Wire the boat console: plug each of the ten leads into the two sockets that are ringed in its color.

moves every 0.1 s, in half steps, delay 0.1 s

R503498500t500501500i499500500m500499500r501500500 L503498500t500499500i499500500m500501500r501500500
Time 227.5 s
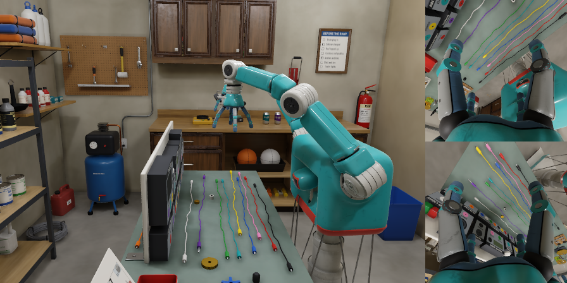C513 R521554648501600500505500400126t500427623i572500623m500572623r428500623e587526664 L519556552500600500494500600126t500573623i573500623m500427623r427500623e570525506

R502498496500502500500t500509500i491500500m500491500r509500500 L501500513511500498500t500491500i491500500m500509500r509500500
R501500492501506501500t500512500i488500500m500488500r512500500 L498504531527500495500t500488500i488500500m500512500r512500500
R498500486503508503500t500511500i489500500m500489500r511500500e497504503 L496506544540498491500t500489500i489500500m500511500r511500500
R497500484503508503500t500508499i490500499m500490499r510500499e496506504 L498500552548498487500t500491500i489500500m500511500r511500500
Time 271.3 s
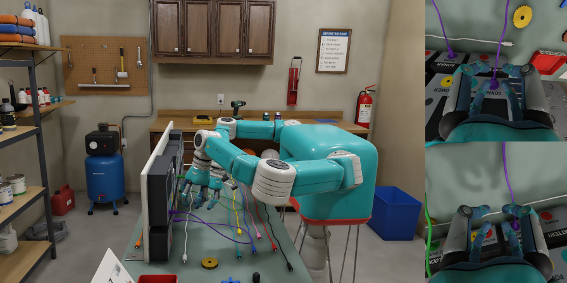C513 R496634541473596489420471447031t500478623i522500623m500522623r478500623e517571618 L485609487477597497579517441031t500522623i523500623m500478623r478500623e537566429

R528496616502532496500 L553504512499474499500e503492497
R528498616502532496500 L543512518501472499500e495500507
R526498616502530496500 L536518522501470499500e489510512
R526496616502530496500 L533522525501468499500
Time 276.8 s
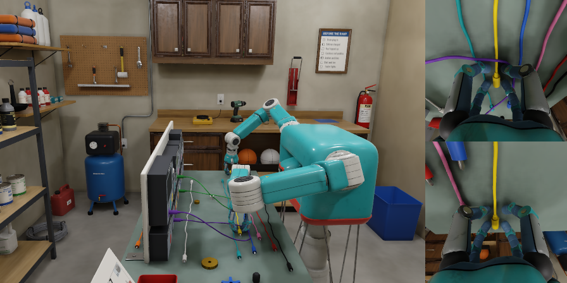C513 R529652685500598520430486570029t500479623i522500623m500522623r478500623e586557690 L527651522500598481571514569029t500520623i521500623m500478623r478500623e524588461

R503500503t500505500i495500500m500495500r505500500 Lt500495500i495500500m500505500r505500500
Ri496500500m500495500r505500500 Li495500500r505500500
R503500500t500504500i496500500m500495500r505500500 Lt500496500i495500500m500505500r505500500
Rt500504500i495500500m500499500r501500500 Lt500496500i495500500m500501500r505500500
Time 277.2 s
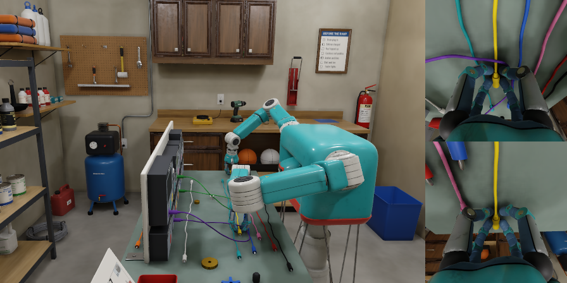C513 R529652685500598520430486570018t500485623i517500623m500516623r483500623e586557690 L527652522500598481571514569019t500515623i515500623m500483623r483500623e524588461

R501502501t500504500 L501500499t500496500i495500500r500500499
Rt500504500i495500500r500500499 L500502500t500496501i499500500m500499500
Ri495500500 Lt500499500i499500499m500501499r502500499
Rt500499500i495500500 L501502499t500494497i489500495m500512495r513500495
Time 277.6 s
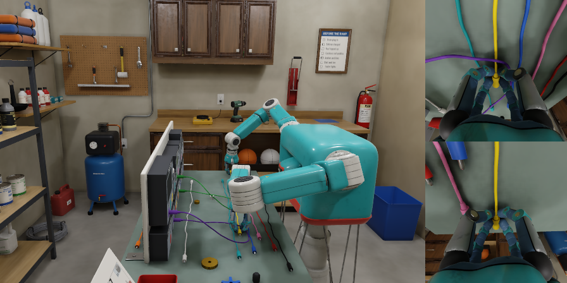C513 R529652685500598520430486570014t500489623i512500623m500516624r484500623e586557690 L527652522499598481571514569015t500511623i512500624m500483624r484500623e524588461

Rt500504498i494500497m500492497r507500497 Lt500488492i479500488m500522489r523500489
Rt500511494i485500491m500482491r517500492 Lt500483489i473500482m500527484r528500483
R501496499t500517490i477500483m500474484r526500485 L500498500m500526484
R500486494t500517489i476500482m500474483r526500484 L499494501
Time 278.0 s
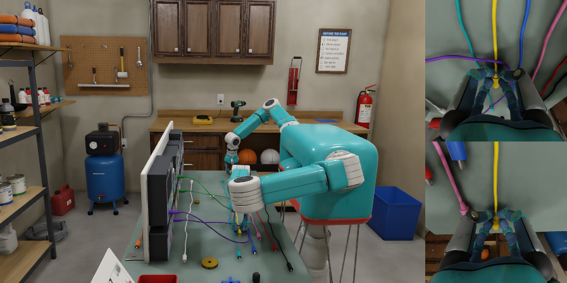C513 R529652685500598520430486570011t500489623i510500623m500514623r485500623e586557690 L527652522500598481571514569011t500509622i510500623m500485623r486500623e524589461

R501468492501498499500i477500483 L498486504i476500483
R506450486501494499500 L499476508500502500500
R518430484500490500500t500510494i484500490m500481489r518500490 L498470513500504500500
R529412485501486499500 L497466518500506500500
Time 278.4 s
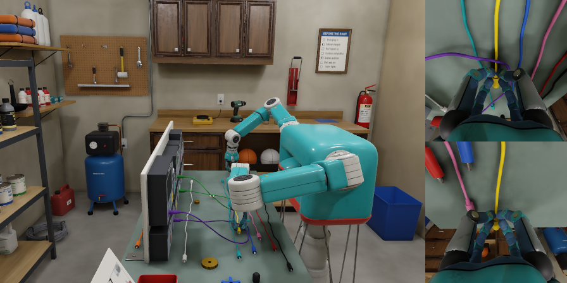C513 R530646683500598520429486569010t500491622i509500622m500514623r485500623e588555690 L526649523500598480572514568010t500509622i510500623m500485623r486500623e524587462

R535398482501480499500 L500464524500510500500
R534390478501476499500t500512493i483500489m500480488r520500489 L502462530500516500500
R523386472503476497500t500513492i481500487m500478486r522500487 L503458537499522501500
R509384462503476497500t500515491i479500485m500476484r524500485e530498495 L506456540499528501500
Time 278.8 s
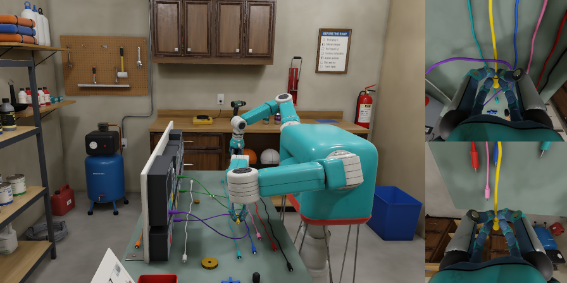C513 R536624679497598522420485557010t500491622i509500622m500514623r485500623e603548688 L526642528498598480577514562010t500509622i510500623m500485623r486500623e523583467

R500382457501474499500t500516490i478500484m500475483r525500484e511506501 L507454526499530501500
R499386453500474497500 L511452506501530501500
R495402440503476497500 L514450485501530501500e501444489
R492424424503476497500 L512450468499530501500e502436472
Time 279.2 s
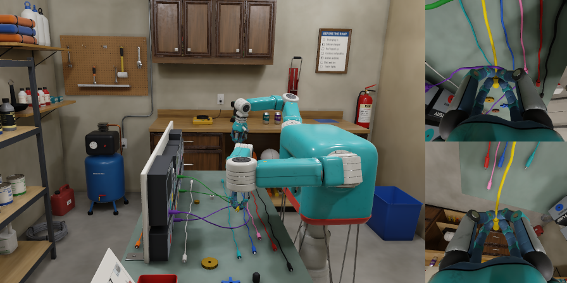C513 R537599671494597523410485540010t500491622i509500622m500514623r485500623e606548687 L527632534493598481589515544010t500509622i510500623m500485623r486500623e522577472

R489450406503474497500 L514448461499530501500
R488472387503474497500 L514450458500530500500
R488484377501474499500t500513492i481500487m500478486r522500487 L510450459500530500500
R486490376501476499500t500510494i484500490m500481489r518500490 L504456462497528500500
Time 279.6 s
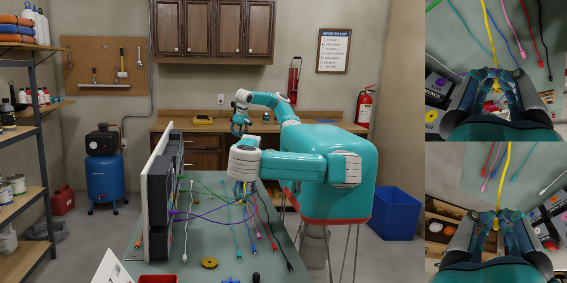C513 R535588650491597524403486521010t500491622i509500622m500514623r485500623e590547688 L530621526488598483596516522009t500508621i508500622m500485623r486500623e523566464

R488494375501476499500 L492464470497528500500
R488494375501474499500e365484438 L473476479499530501500
R488492372501474499500t500511494e370478420 L456486486499530501500
R488490372501474499500e388464404 L444494491499530501500
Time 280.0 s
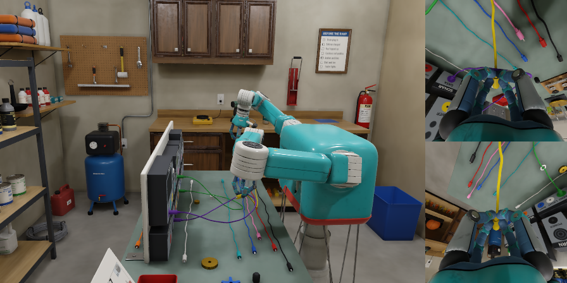C513 R532586623488596524401487502010t500491622i509500622m500514623r485500623e561545678 L527614519484598485599516500009t500508621i508500622m500485623r486500623e525561456

R488492372501474499500e413446393 L437500495499530501500
R490492375501474499500t500512493i483500489m500480488r520500489e429452387 L437500495500530503500
R490492375501474499500i482500488m500479488r521500488e435466381 L438498496500530503500
R489494376503474497500t500513492i481500487m500478487r522500487e453464381 L438498496499530501500
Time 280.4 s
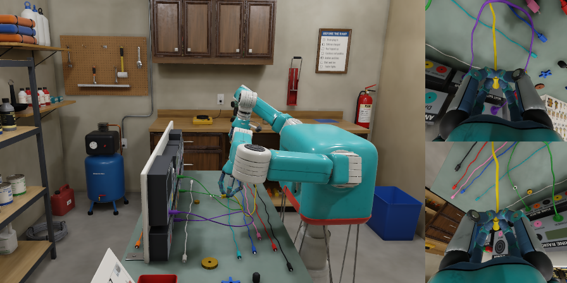C513 R529585595484596523402488483010t500491622i509500622m500514623r485500623e540535655 L514614518480597488596517478009t500508621i508500622m500485623r486500623e526562452

R486500384503474500500e466472386 L445494495499530501500
R484510394503474500500t500514491i480500486m500477485r523500486e468494397 L459488496501530501500
R475534421501474499500t500516490i478500484m500475483r525500484e468520424 L480474499500530503500
R465562448501474499500 L494466500499528501500
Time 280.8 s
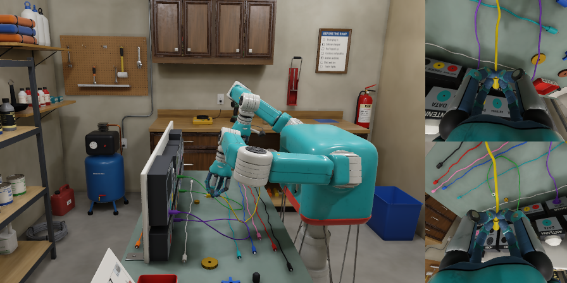C513 R526586570481596522407490464010t500491622i509500622m500514623r485500623e531530630 L501613517477597493588518457009t500508621i508500622m500485623r486500623e527563450

R456586475501476499500 L499466501499524501500
R452602491501476499500t500513492i481500487m500478486r522500487 L493472501500520503500
R449610500503474500500t500511493i483500489m500480488r519500489 L479486500500516500500
R448610501503474500500t500513492i481500487m500478486r522500487 L465498499500512500500
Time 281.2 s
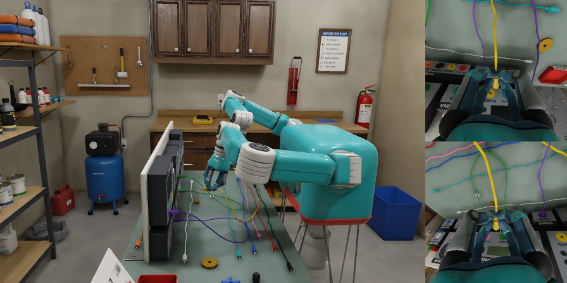C513 R516604562479596520416492447010t500491622i509500622m500514623r485500623e523542623 L500607517475597497578518440009t500508621i508500622m500485623r486500623e528560448

R445604501501476499500t500515491i479500485m500476485r524500485 L456508499500510500500
R441594499501478499500t500516490i478500484m500475483r525500484 L453510499500508500500
R431574500503482500500 L457514500499506501500
R425556500503486500500 L467518499499506501500
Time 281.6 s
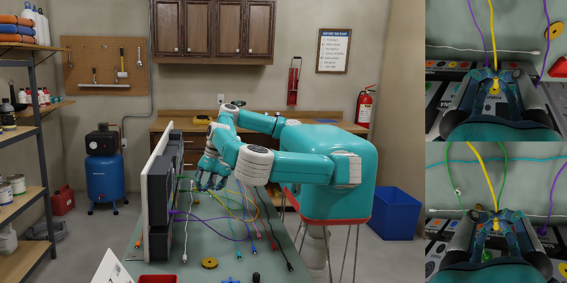C513 R504628562476596517427494432010t500491622i509500622m500514623r485500623e519558622 L490608516476597499573518434009t500508621i508500622m500485623r486500623e527562449

R428542500500490500500 L477522499
R433536500500494500500 L483524499501502501500
R449534500500496500500t500513492i481500487m500478486r522500487 L487524501
R467534499t500511494i484500490m500481489r518500490 L490520501
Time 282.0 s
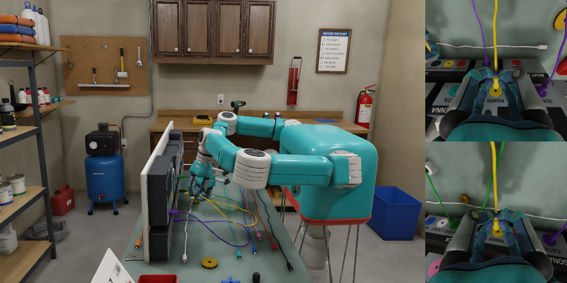C513 R487639561475595516433495426010t500491622i509500622m500514623r485500623e517566620 L484614516475597500571518432009t500508621i508500622m500485623r486500623e526566451

R482524500 L494512500
R492512499 L497506500
R499506499
L503498500500502500500
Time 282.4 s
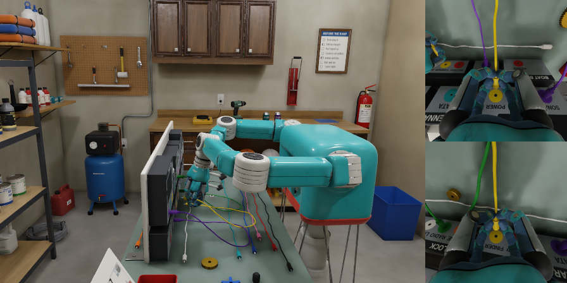C513 R482645561475596516434495425010t500491622i509500622m500514623r485500623e517571618 L482617516475597500571518432009t500508621i508500622m500485623r486500623e526568451

L503498500
hold
hold
hold
hold
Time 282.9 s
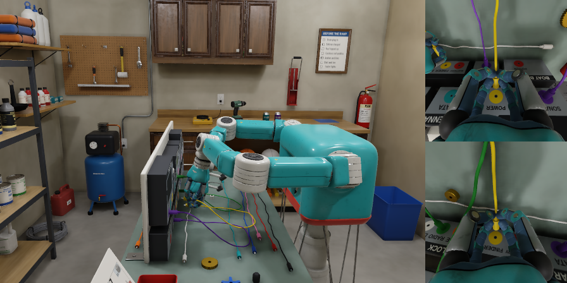C513 R482646561475595516434495425010t500491622i509500622m500514623r485500623e517571618 L482618516475597500570518431009t500508621i508500622m500485623r486500623e526568451

R497496500 L497496500
R493494501 L493494501500498500500
R487492501 L487494501499498499500
R484492500 L482494500
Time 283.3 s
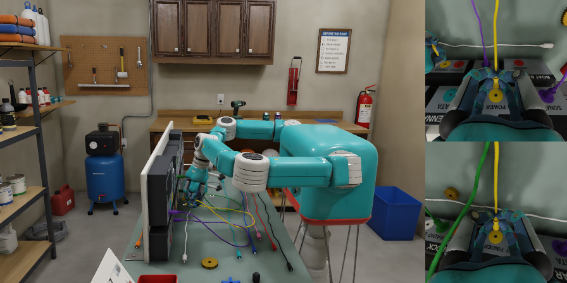C513 R480645561475596516434495425010t500491622i509500622m500514623r485500623e517571617 L480617516475597500571518432009t500508621i508500622m500485623r486500623e526568452

R483492499 L480494499499498499500
R483492499 L482494500
R486494499501500499500 L484494500
R487496501 L486496499
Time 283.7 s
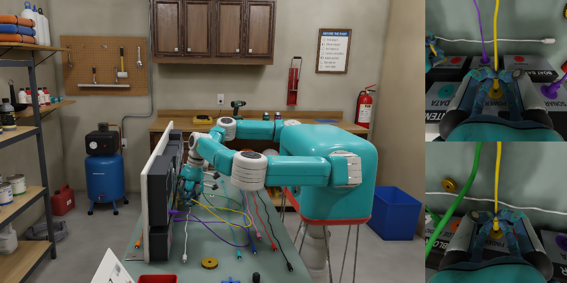C513 R476644561475595516434495425010t500491622i509500622m500514623r485500623e517571616 L476617516477597499572516432009t500508621i508500622m500485623r486500623e525568454

R489496499 L486496499
R486496499 L484494500
R486494499 L486492502
R483494499499502501500t500512493i483500489m500480489r520500489 L483490499
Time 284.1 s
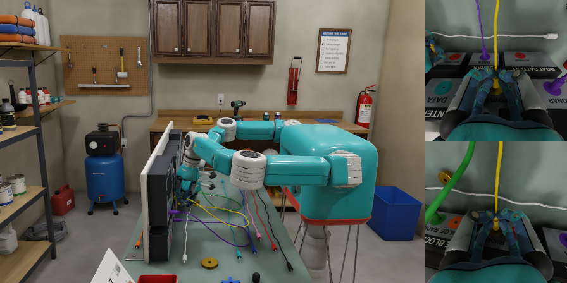C513 R474644561476596517434496425010t500491622i509500622m500514623r485500623e516572614 L473617516477597498572516432009t500508621i508500622m500485623r486500623e524568456

R479494500t500514492i481500487m500478487r522500487 L477490499501500501500
R476494500t500515490i478500485m500475484r525500484 L475490498
R476494500t500516490i477500484m500474483r526500483 L477492499
R474494501 L475492498
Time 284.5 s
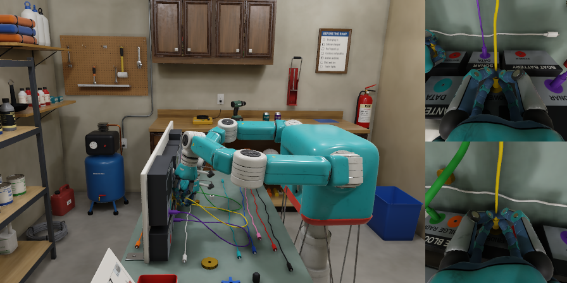C513 R472644560477596517433497426010t500491622i509500622m500514623r485500623e517573613 L471616516478598499572515432009t500508621i508500622m500485623r486500624e524568458

R474494501
hold
hold
hold
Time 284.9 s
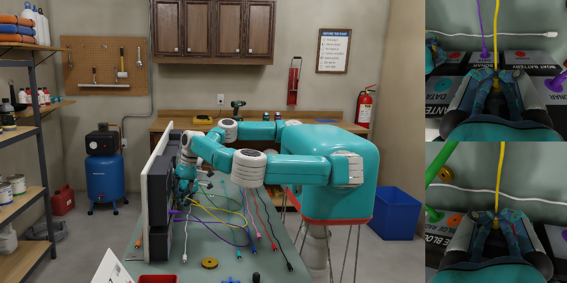C513 R471644561477596517433497426010t500491622i509500622m500514623r485500623e516573613 L471616516479598499572514432009t500508621i508500622m500486623r486500624e524568459

R490496501 L486494499
R497496500 L497496500
R501496499 L503496500
R504496499 L506496500
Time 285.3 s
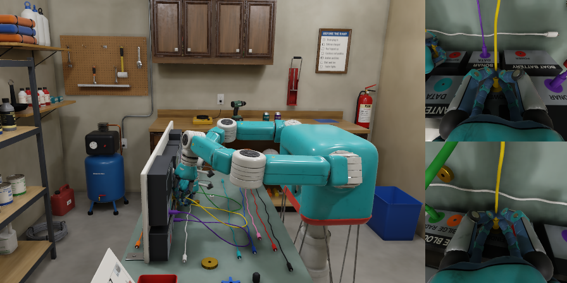C513 R472644561476596516433496426010t500491622i509500622m500514623r485500623e516573613 L471616516478598499572515432009t500508621i508500622m500485624r486500624e524568458

L506494500
L506494500
hold
hold
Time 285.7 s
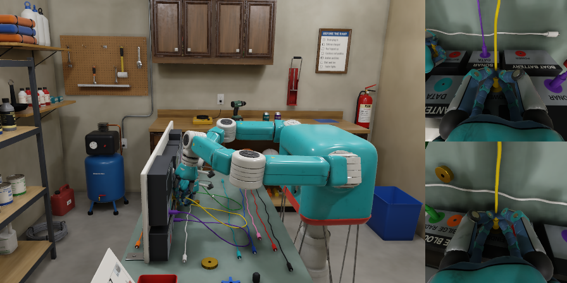C513 R472644561476596516433496426010t500491622i509500622m500514623r485500623e516573614 L472616516477597499572516432009t500508621i508500622m500485624r486500624e524568457

hold
hold
R497494500
R490494501
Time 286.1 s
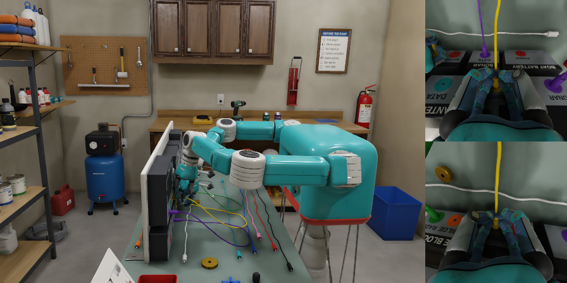C513 R472644561476596516433496426010t500491622i509500622m500514623r485500623e516573614 L472616516477597499572516432009t500508621i508500622m500485624r486500624e524568457

R486494499
R482494500
R480494499
R483494499
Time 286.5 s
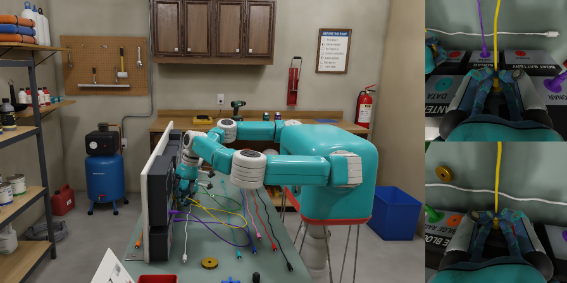C513 R471644561477596517433497426010t500491622i508500622m500514623r485500623e516573613 L472616516476597499572517433009t500507621i508500622m500485624r486500624e524568457

R492494499e500490500
R499494499
R500494500
hold
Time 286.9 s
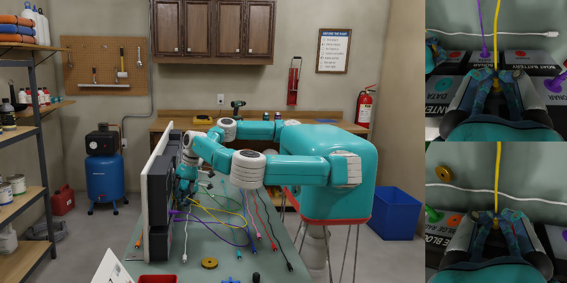C513 R471644561476596517433496426010t500491622i508500622m500514623r485500623e517572613 L472616516477597499572517432009t500507621i508500622m500485624r486500624e524568457

hold
R500496500t500514491i481500486m500477485r523500485 L503496500t500489493i480500487m500523485r525500484
Rt500504496i493500494m500489492r512500492 Lt500499497i493500494m500512492r513500491
Rt500492500i508500500m500503498r498500498 Lt500510501i508500500m500498498r498500498
Rt500487501i514500502m500508500r493500500 Lt500514502i514500501m500493499r492500499
R501494499t500487502i515500502m500509501r492500501 Lt500515503i516500502m500491500r491500500
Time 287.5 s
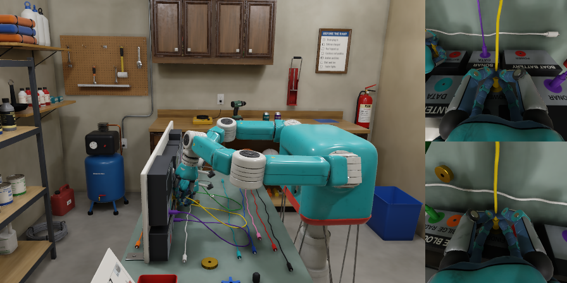C513 R471644561476596516433496426012t500489622i510500621m500515622r485500622e516572613 L472616516477597499572516432011t500509620i509500621m500485623r485500623e524568457

Ri511500502m500508501r492500501 Lt500509501i512500502m500492501r491500500
R504494499t500497501i504500501m500504501r497500501 L501494499t500503500i505500501m500496501r496500500
R507488499m500501500 L504492499m500499500r499500500
R514480498t500501500i499500500 L507484499i499500500
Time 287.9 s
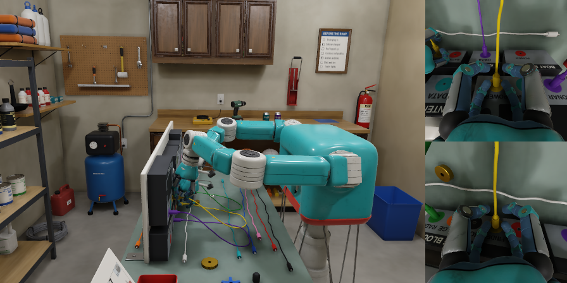C513 R472643560476596516433495426033t500477624i523500623m500523623r477500623e516572613 L472615516477597499572517432032t500523623i523500623m500477623r477500623e524568457

R524472497500502500500m500499500 L511478501500498500500m500501500
R547468499500508500500 L523476501500494500500r501500500
R572466500499512501500 L537474502500490500500
R593468506497518503500 L558476502500484500500
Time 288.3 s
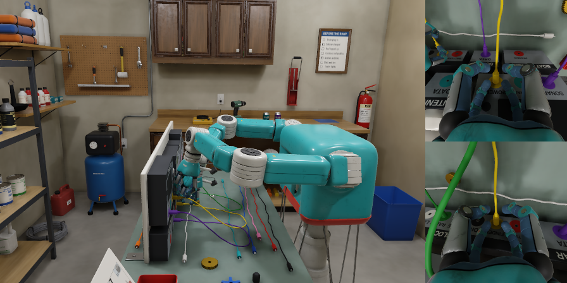C513 R477638560476596517431495428032t500477624i522500623m500523623r477500623e517568616 L474612516477597499573517434032t500523623i523500623m500478623r477500623e525566456

R605470516497524503500e506468534 L572482500500476500500
R598476538496530501500e509470543 L575492497501470499500
R583482563496536501500 L573500494501464499500
R564488587496544501500 L564512491500460497500
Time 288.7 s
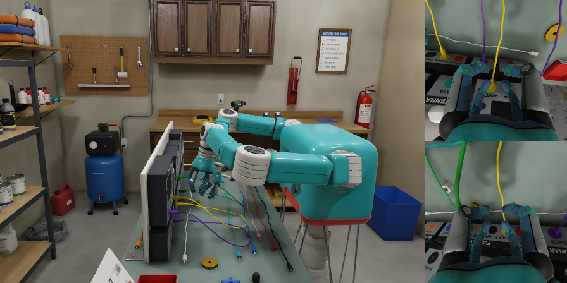C513 R498632565477596518420492441031t500477624i522500623m500522623r478500623e518561624 L488608516477597495583517447031t500523623i523500623m500478623r478500623e526563452

R553492608494548502500 L556520485500458497500
R547492616496550504500 L549526480501456499500
R545494617496550504500 L547530480501456499500e503510489
R544494619494550502500 L547530480501456499500
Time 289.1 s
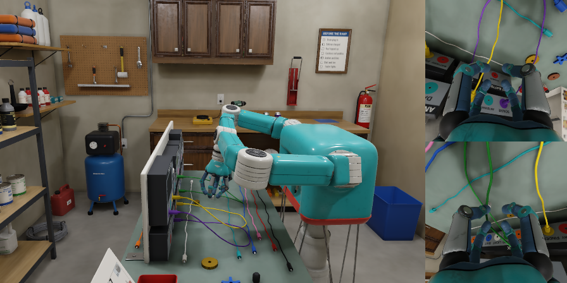C513 R511631587482596522404489473031t500477624i522500623m500522623r478500623e524559645 L501613513481597489596516476031t500523623i523500623m500478623r478500623e527565449

R544494619494550502500e577486605 L547528480501454499500
R544496619497550503500e588484599 L545528479501454499500
R543498617497548503500 L545530479501456499500
R541502619496550504500 L547530480499456499500
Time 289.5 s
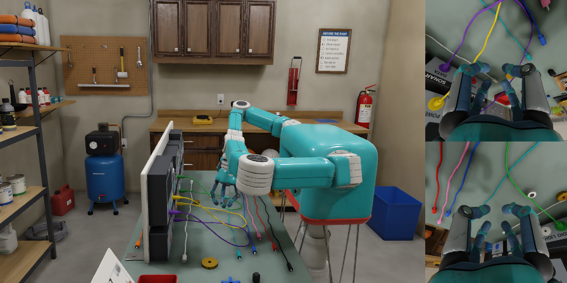C513 R520630613489597524402486511031t500477624i522500623m500522623r478500623e541557668 L511620508486598484598516510031t500523623i523500623m500478623r478500623e528568445

R541504621496550504500 L545530481499456499500
R544506622494548502500 L544530480501456499500
R545508617494548502500 L545530479501456499500
R543506606497544503500 L542526481501460499500
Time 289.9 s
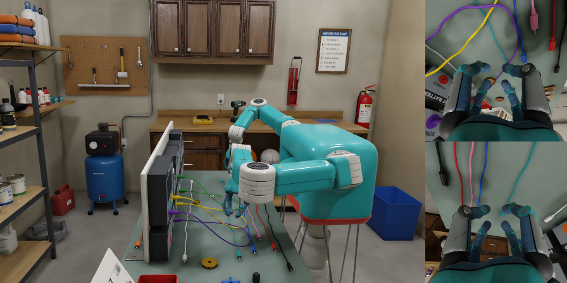C513 R529631640496597522413485547031t500477624i522500623m500522623r478500623e568555685 L521627504493598481589515542031t500523623i523500623m500478623r478500623e529573442

R540506593497538503500 L535522485500466500500
R530504564499528501500 L523514487500476500500
R518500538499516501500 L515508492500484500500
R507498517500508500500 L507504496
